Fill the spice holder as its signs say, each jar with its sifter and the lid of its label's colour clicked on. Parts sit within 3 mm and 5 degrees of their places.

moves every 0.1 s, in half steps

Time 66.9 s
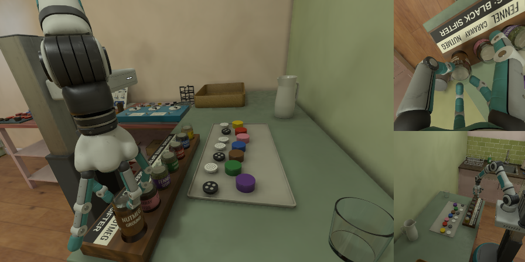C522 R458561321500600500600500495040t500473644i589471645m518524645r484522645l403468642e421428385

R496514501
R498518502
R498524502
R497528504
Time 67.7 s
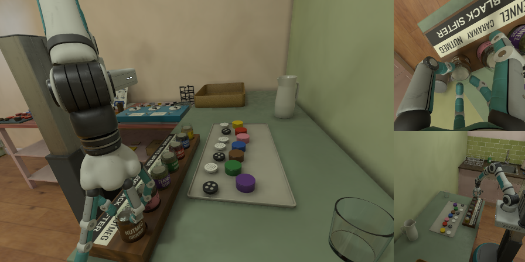C522 R457569320500600500600500495040t500473644i589471645m518524645r484522645l403468642e422433382

R499498504
hold
Rt501517492m490485491r509488493l498499499
Rt500506498m496495498r503496498l499500500
R498496502t500499500m500501500r500501500
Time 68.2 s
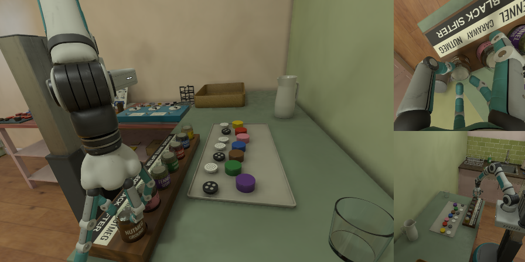C522 R457569320500600500600500495042t500472645i589471645m518524645r484523645l402468641e422433382

Rl501500501
Rm501500500r500501500
R498494502t500500499m501500500
R497490504t500497500i504499498m502502500r497503500l497499498
R499480504t500491500i510497495m504507500r494507500l493498495
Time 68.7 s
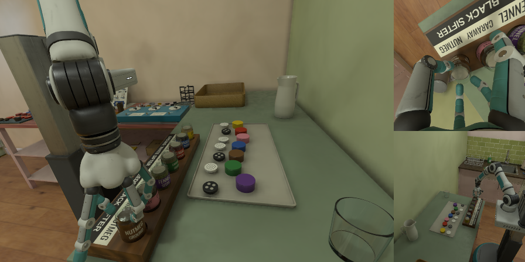C522 R457568320500600500600500495048t500468645i591471644m520526646r482526645l401468641e422432382

R505470507t500490502i517495491m504507501r494507501l492498494
R519462519t500494501i513495492m503505501
R535458534t500497501i512496491l491497492
R553468549i504498496l491497492
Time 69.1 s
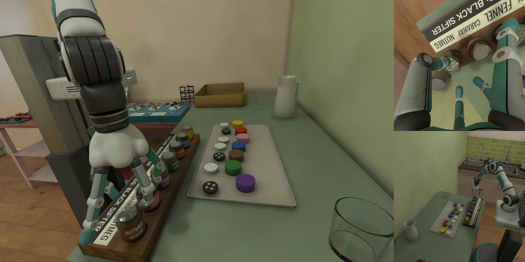C522 R463560325500600500600500495063t500460646i606466635m523532646r477532646l396466637e423428387

R566484559l493498494
R571502565i503499497
R573510566
R573512564
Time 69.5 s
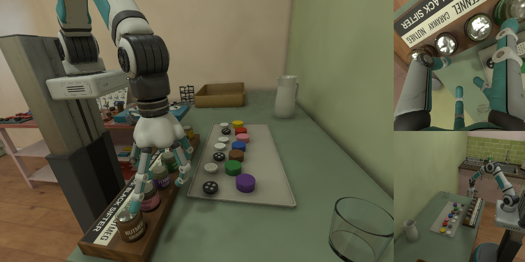C522 R479561339499600500600501495064t500460646i605466636m523532647r477532646l394466635e430427393

R572514562i505499496
R570520561
R568528561
R563542554i504499496
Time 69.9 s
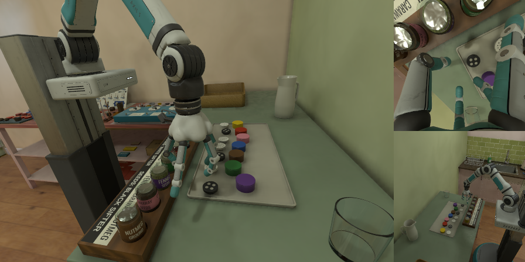C522 R495567351499600500600501495064t500460646i609465633m523532647r477532646l394466635e440431398

R553556549i504499496
R537562534
R519558519i502499498
R507542507
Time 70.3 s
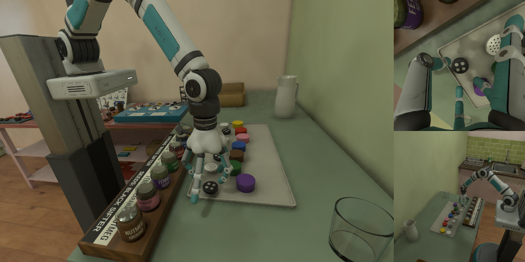C522 R502580358499600500600501495064t500460646i609465633m523532647r477532646l394466635e448440399

R501526504
R500510502i504499496
hold
hold
Ri502499498
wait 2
Ri504499496
hold
R498498500
Ri502499498
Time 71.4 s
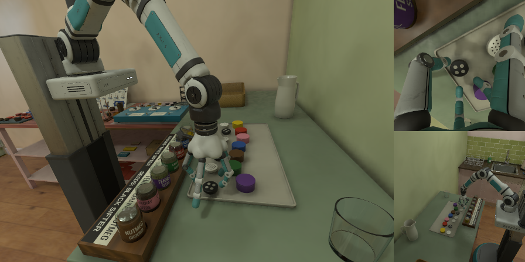C522 R503582358500600500600500495064t500460646i609465633m523532647r477532646l394466635e449442398

hold
R498498500
Ri504499496
R498502500t500501500i504498496m499499500r501499500l493498494
R498520502t500505500m497496500r503496500
R498536502t500508500m495493500r505494500
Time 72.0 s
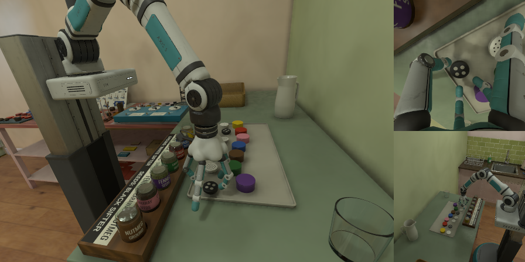C522 R502585358500600500600500495058t500463646i610464632m522530647r478530646l389464631e449444398

R498534502t500510500m494491500r506492500
R500520500t500503499m498498499r501498499
Rt500512495i501500499m493491496r506491496l502500502
R498500502t500499500i503500497m499498500r501498500l500499500
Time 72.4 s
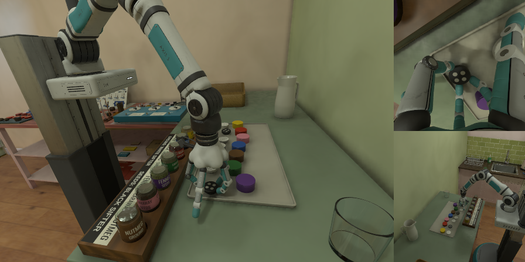C522 R503589358500600500600500495043t500471645i609464632m517524646r483523645l388464630e451448397

Rm501501501r499502501
Rt500508497i502500498m496493497r504495498l501500501
Rt500521490i499500501m489485491r510486492l504502503
R498498502t500526485i496501503m486480487r514481488l507502506
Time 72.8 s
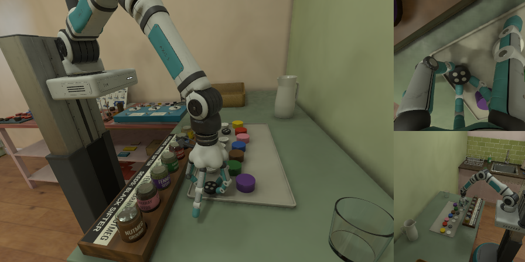C522 R502589358500600500600500495041t500472645i607465634m516524645r483523645l391465633e451448397

R498484502t500524486i495501504l506502505
R498468502t500524486i495501504m486480488l506502505
R494444501500498500500i494502504r513482489l506502505
R490426500500496500500i496501503m486479488r514481489l506502504
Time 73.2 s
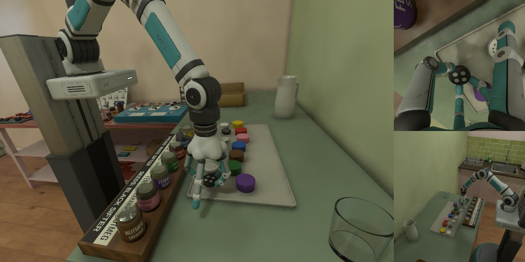C522 R502581358500600500600500496040t500473644i601467639m516524645r484522645l398467638e449443398

R478412501500490500500
R462408500500482500500i497501502
R439418501500472500500i499500501l504502502
R419438502500464500500t500524487m486480488r513482489l505502503
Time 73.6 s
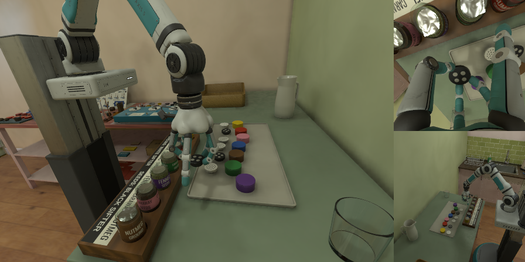C522 R492563358500600500599500512040t500473645i599468641m516524645r484522645l404469642e440427402

R404464504500456500500t500523487i500501500r513483489l505502503
R400486503500452502500m487480488l505501502
R409500502502456502500
R425504501502464500500t500522488i498500501l503501501
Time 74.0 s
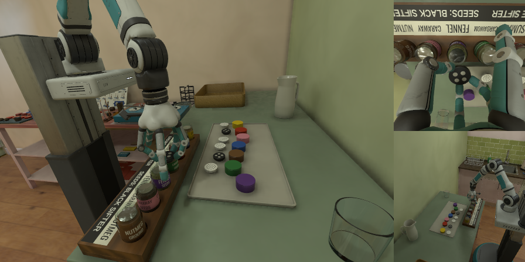C522 R472560358500600500590499544040t500472645i598469641m517523645r484522645l409470644e429418403

R449504500500476500500
R469504503500486502500
R486502502i498501501
hold
